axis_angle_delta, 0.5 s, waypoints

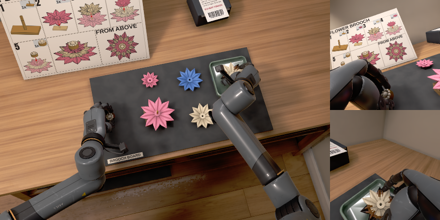R 654 -311 41, 38 25 -89, 46 -89 -5, 40, tips 18 7 124, 27 84 125, 6 44 67, -13 42 60. L 558 98 44, 35 -30 -89, -93 -23 -29, 19, tips 16 -28 124, 25 -64 125, 6 -63 124, -13 -41 61. Camera 128 -9 1280, 33 -5 -94, -12 -99 1

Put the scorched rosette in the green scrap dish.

right position: -0.1 0.1 -1.5; rotation: 0.64 -0.75 -0.17 0.1; gripper: 4.1; thumb: 0.0 -0.1 0.0; index: 0.0 0.1 0.0; middle: 0.0 0.0 0.0; ring: 0.0 0.0 0.0
left position: 0.0 0.0 0.0; gripper: 0.4; thumb: 0.0 -0.4 -0.1; index: 0.0 0.2 -0.1; middle: 0.0 0.1 0.0; ring: 0.0 0.0 0.0
